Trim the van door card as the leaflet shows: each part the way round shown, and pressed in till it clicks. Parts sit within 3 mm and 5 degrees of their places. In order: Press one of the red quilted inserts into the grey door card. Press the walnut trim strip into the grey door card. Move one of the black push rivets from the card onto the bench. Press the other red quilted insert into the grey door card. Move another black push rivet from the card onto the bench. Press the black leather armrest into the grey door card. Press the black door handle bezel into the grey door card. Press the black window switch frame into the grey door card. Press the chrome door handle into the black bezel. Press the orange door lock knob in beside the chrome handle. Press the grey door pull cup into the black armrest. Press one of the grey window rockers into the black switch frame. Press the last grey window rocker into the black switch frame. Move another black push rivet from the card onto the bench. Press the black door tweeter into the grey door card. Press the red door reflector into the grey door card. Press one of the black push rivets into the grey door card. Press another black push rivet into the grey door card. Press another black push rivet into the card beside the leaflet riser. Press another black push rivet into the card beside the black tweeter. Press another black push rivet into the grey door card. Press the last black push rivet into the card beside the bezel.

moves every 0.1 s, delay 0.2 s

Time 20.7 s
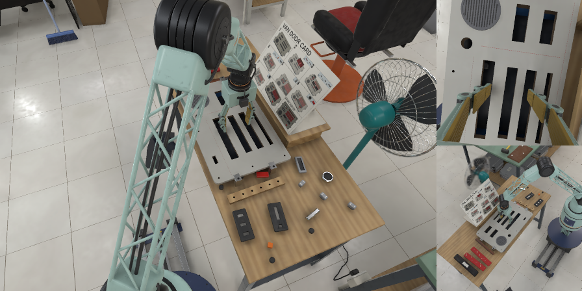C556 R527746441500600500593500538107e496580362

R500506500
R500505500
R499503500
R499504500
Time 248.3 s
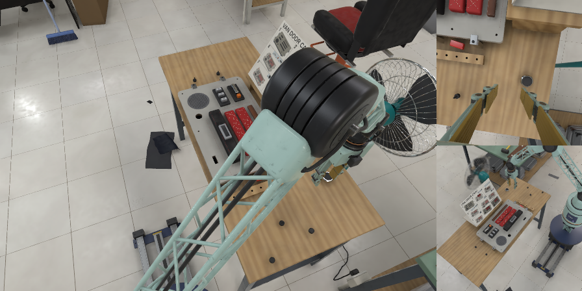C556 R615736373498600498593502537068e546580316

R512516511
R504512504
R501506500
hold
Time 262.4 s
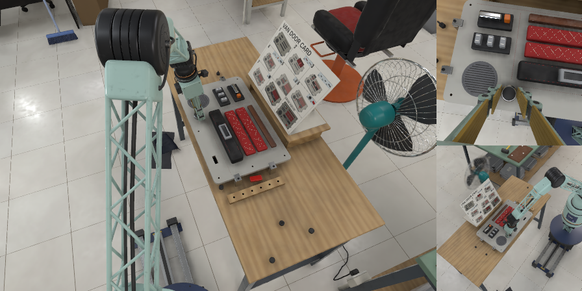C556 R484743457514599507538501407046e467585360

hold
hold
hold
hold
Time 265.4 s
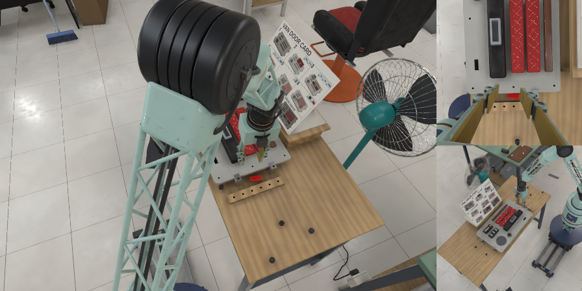C556 R544734381498600502595501530062e506559315

R504522495
R500513499
R500505500
hold
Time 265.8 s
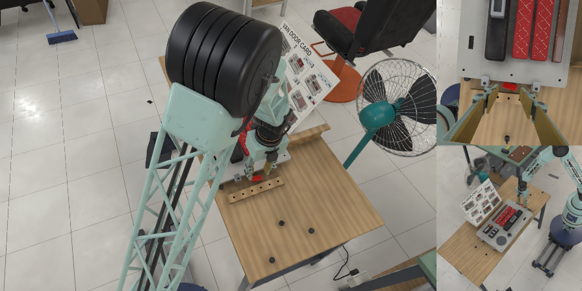C556 R548743377499600500594501534062e511563319

hold
R499509501
R499518501
R500521502
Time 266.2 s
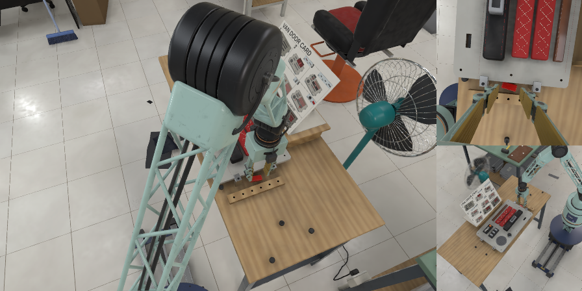C556 R547745377500600500594500534062e511564321

R500515500
R500511500
R500508500
hold
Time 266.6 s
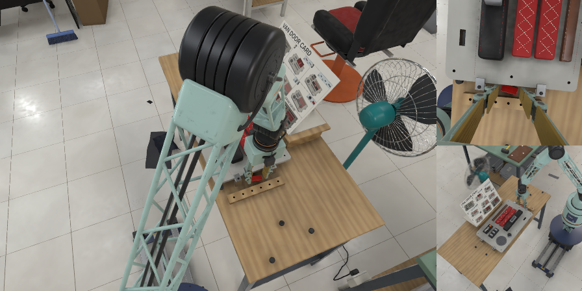C556 R547752378500600499594500534062e514568325

R500502499
hold
R500501500500500500477
hold
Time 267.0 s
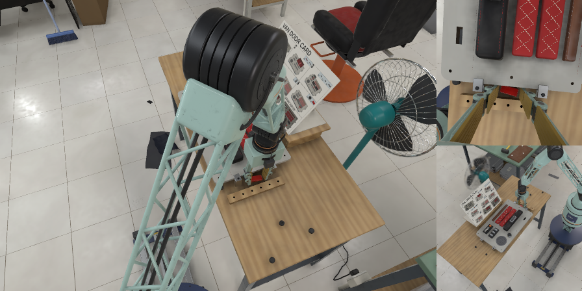C556 R547754378500600500594500534062e514568326

hold
hold
hold
hold
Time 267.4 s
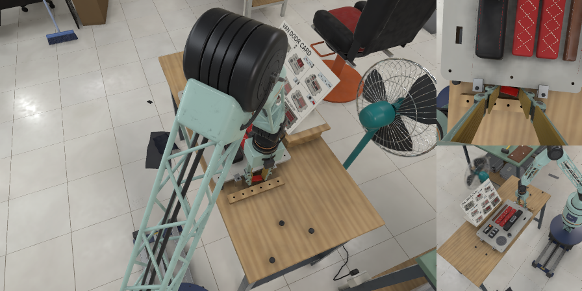C556 R547754378500600500594500534054e514568326

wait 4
R500487500
R500472500
R500458500
R498454502500502501500
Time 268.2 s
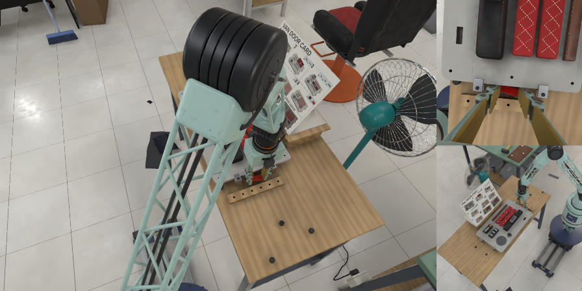C556 R547750378500600500594500534053e512565322

R486460506499510501500
R473474511499519501500
R467488514499525500500
R468495514500528500500
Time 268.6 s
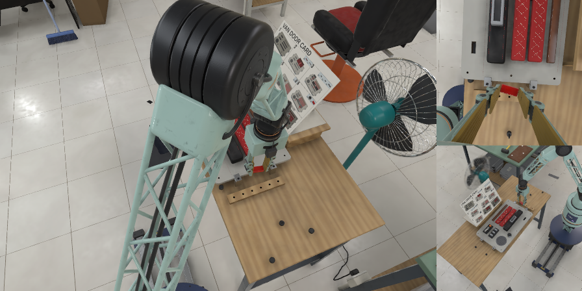C556 R543732379500600501597500524053e503557313

R470499513500529501500
R471500512500530502500
R472500512501530502500
R472501511501529502500
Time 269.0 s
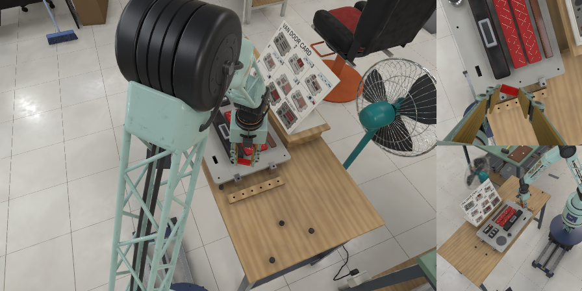C556 R528730386501600499597498475053e495556316

R472500511501529501500
R471501512500529501500
R469502513500529501500
R468505513501528501500
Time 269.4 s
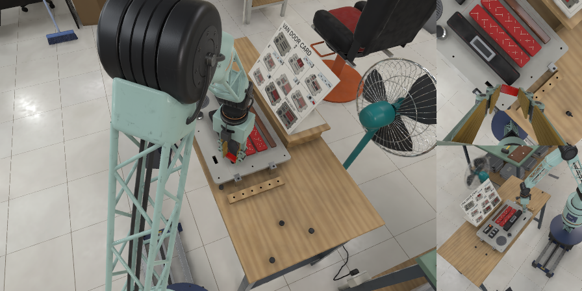C556 R517730390501600499580499440053e489556319

R473513511501521501500
R481521508501513502500
R490523505501506502500
R497518501
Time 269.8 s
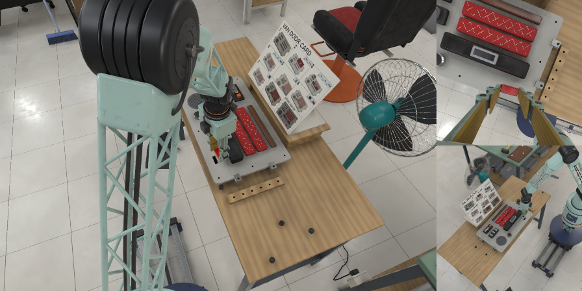C556 R505734395501600499553498415053e484559325

R501510500501500501500
R501503500
hold
R500500500
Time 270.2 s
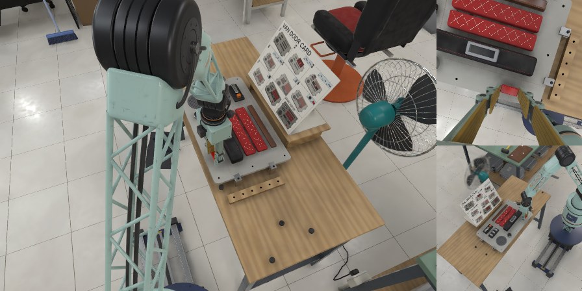C556 R503741396500600499550500413053e485561328

hold
R500502500
R500503500500499500500
R500505500
R500505500
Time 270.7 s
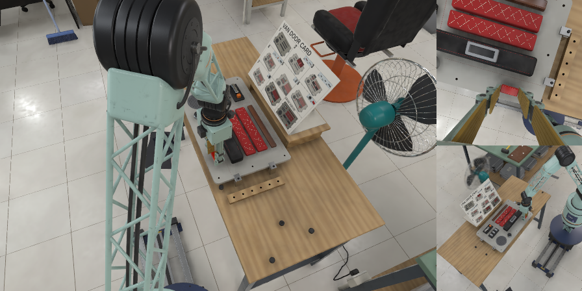C556 R503741396500600499550500414053e485562329

R500505500
R500505499
R500506500
R500506500
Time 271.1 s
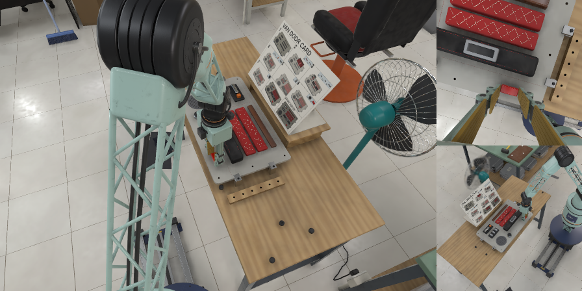C556 R503743396500600499551500414053e485563330

hold
hold
R500500500
hold
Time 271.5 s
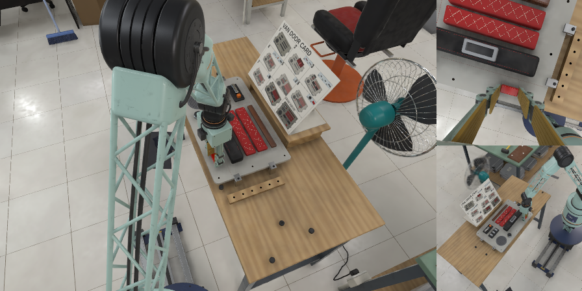C556 R503744396499600500550500414053e486563331

R500500500500500500500
hold
R500501500500500500515
R500502500500500500513
R500503500
hold
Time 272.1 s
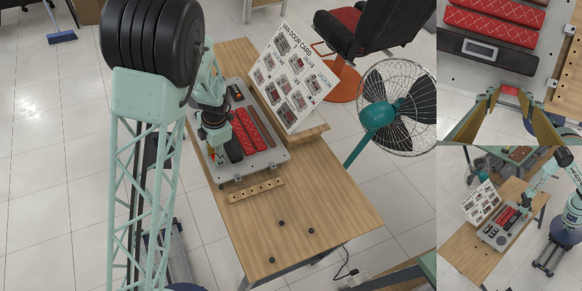C556 R503744396499600500550500414059e486563331

R500496499
R501484497
R502477493500504499469
R504480487500515500500
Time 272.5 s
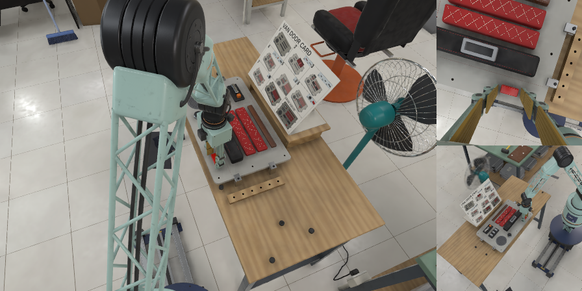C556 R503744395499600500550500414066e485562329

R505488483500525500500
R505494481499529500500
R504496482499529500500
R505498483499529500500
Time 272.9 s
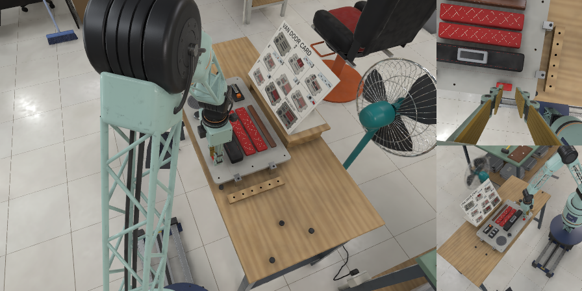C556 R505736389500600501526501403035e485557320

R505498483499529500500
R504499484499529500500
R504500484499529500500
R504500484499529500500
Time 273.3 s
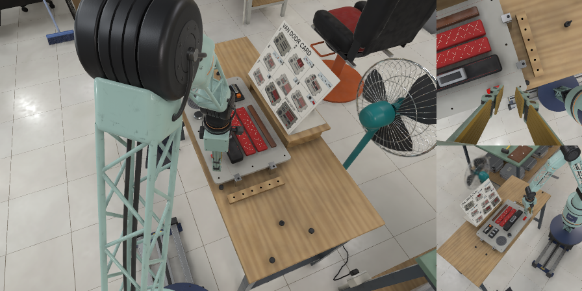C556 R507735382500600500481500402035e486554316

R505500484499529500500
R505500484500529499500
R505501483499529499500
R505502482499529500500
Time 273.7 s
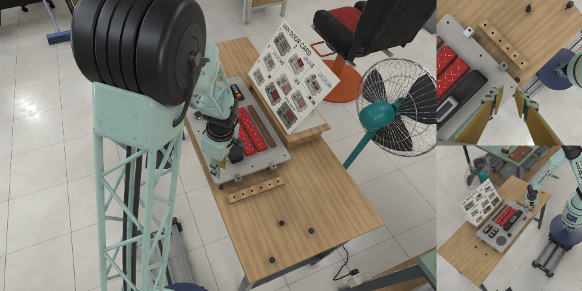C556 R509735375499600500440500420035e487553312

R505504482499527500500
R504506482499523500500
R504509486499517500500
R503513491500509499500
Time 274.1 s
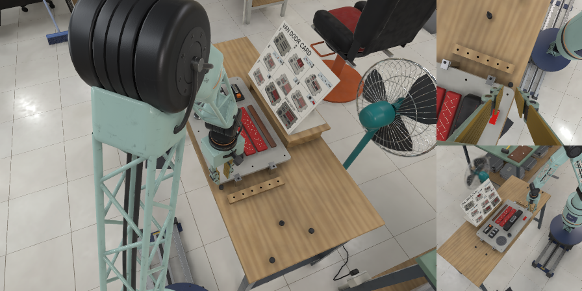C556 R511736367500600500412500452035e488552309

R501513496
hold
R500501500499499500500
hold
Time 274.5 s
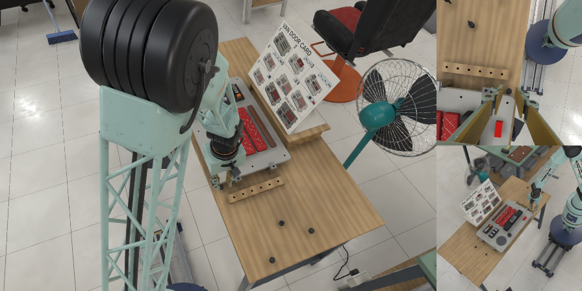C556 R512742364500600500407500463035e490553311

hold
R499510498
R500518497
R500520499
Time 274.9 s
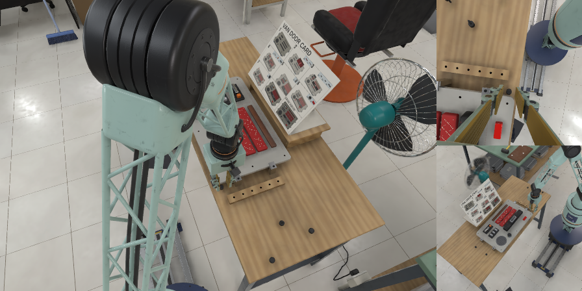C556 R512742364500600500407500463035e491554313

R500515499
R500513500
R500511500
R499507501
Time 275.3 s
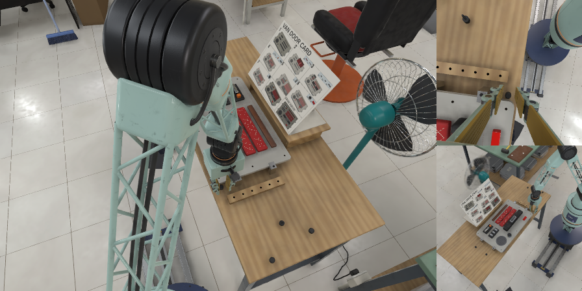C556 R512750363500600499407500463035e494558319

R499503502
R499501502
R499501502
R499500502
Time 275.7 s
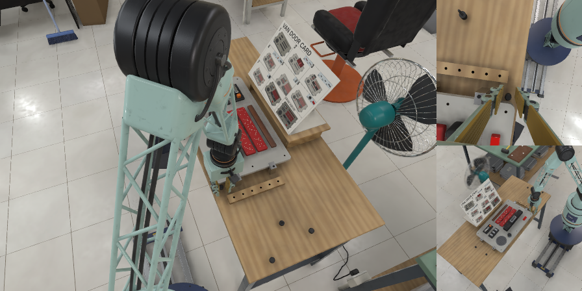C556 R512752364500600500407500463035e494559321

hold
R500500501
R500500500500500500473
hold
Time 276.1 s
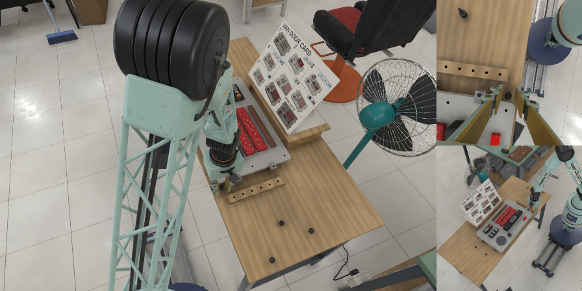C556 R512752364500600500407500463035e494559322

hold
hold
hold
hold
hold
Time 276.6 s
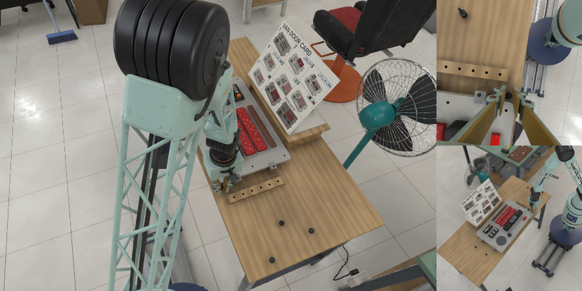C556 R512752364500600500407500463018e494559322

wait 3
R497499498
R495498495
R494498494
R494499495
R496499497
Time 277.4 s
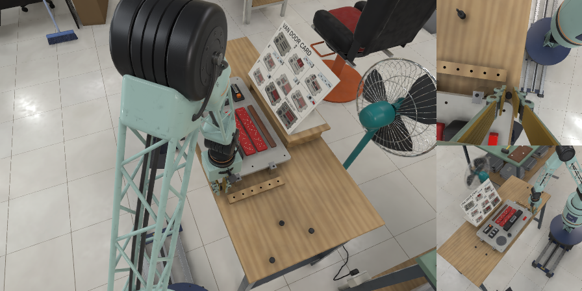C556 R510752362500600500407500463018e493558321

R499498499
R500488500
R500475501
R500461501
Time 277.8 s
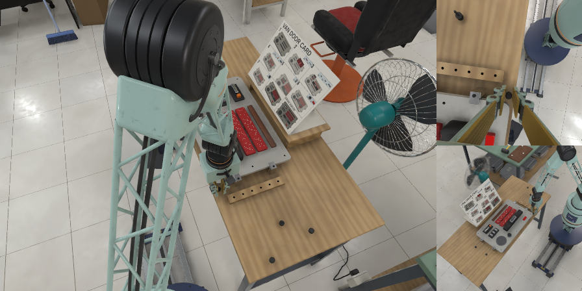C556 R509750362500600500407500462018e491557318

R500455505
R500459516
R501472526
R501501523
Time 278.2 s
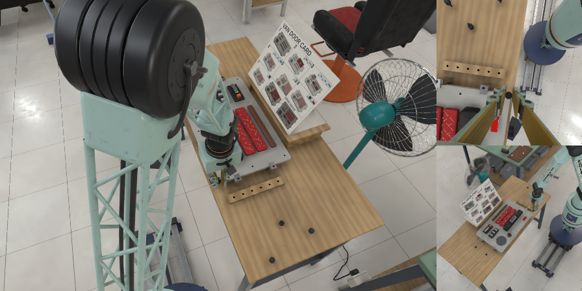C556 R509732365501600501407501463018e485549304

R500524514
R501529507
R500520501
R500510499
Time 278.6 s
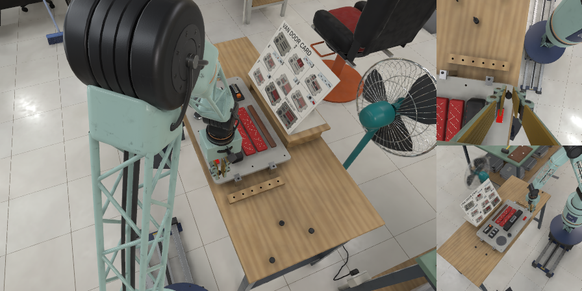C556 R509737372500600498407499462018e487553313

hold
hold
hold
hold
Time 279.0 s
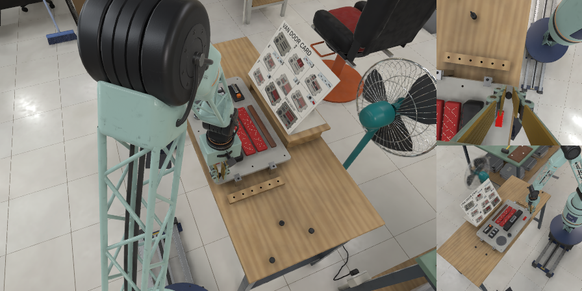C556 R509739372500600500407500462018e488554314

R500501500
R500503500
R500504500
R500505500
R500505500500501500500
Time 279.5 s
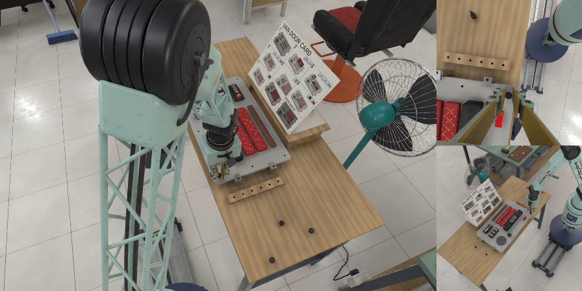C556 R509740372500600500407500462018e488555315

R500505500
R500505499
R500505499
R500505500
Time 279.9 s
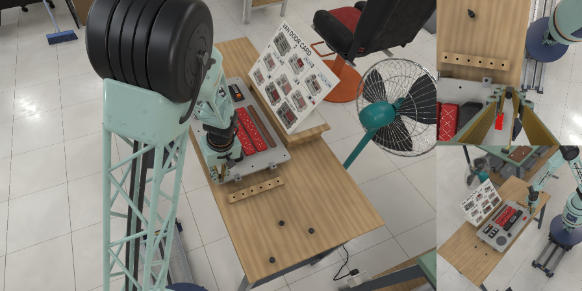C556 R509743371500600500407500463018e489556317

R500505500
R500505500
R500504500
R500503499
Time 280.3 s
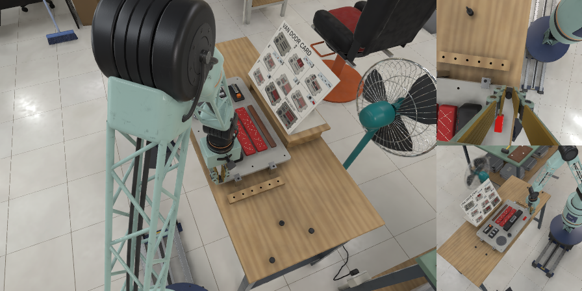C556 R509745372500600500407500463018e489557319

hold
hold
R500500500500500500500
hold
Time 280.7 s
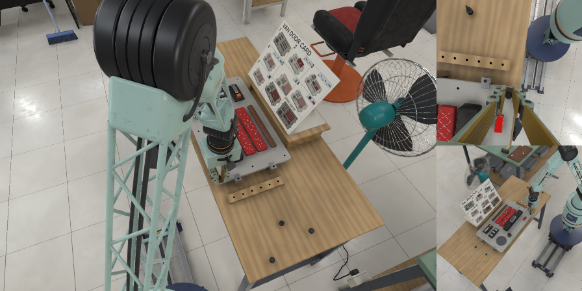C556 R509745372500600500407500463018e490557319

hold
hold
R500500500500500500514
R500500500500500500511
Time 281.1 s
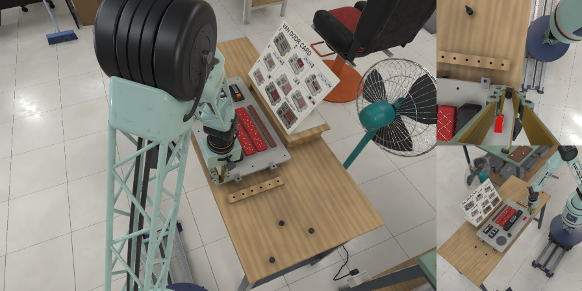C556 R509745372500600500407500463018e490557319

hold
hold
R500496500
R500485499
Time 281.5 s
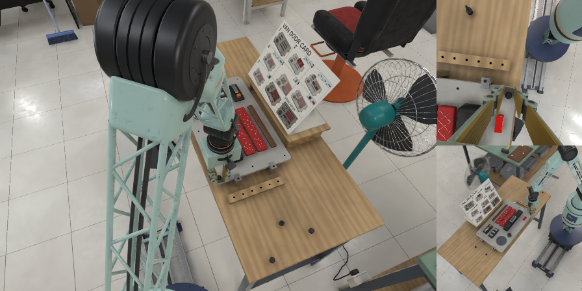C556 R509745372500600500407500463029e490557319

R504477492499497499510
R514477477499491500500
R523484465500486500500
R527491457500482500500
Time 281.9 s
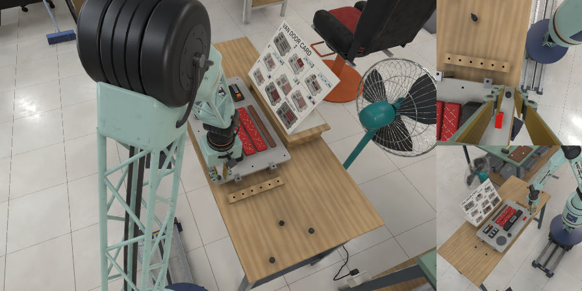C556 R512737367500600499409500458032e488552310

R527497456499478500500
R529500454499476499500
R528500454498475499500
R527500455498474499500
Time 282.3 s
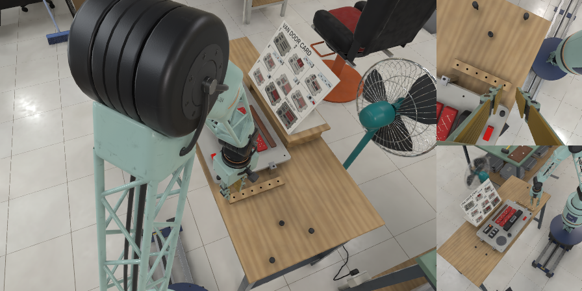C556 R524735348499600501427500431040e494548297

R529501455498474498500
R528500454498474498500
R528500455498474498500
R528500454497475498500
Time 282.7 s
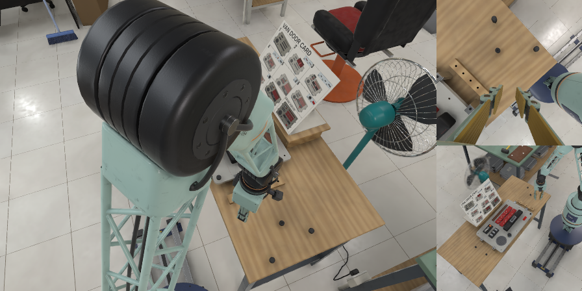C556 R536734329499600502460502409040e500546286

R528501454497476498500
R528502455497477498500
R526504458497481498500
R522509463497485498500
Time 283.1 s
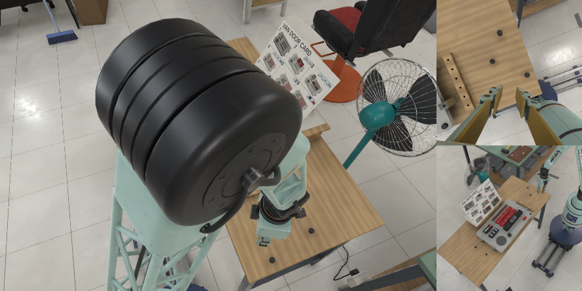C556 R549735309498600503496503400040e506545276

R516515472497490498500
R508517486496495498500
R502514495
R501508500
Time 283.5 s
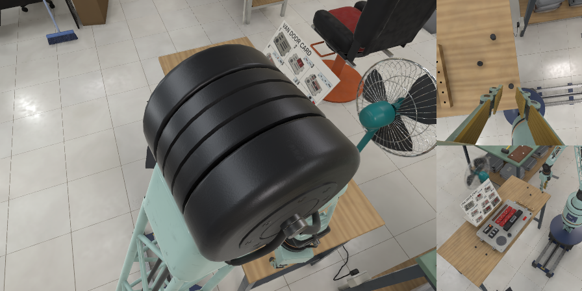C556 R556740297499600502512502401040e515547273

hold
hold
hold
R500501499500496500500
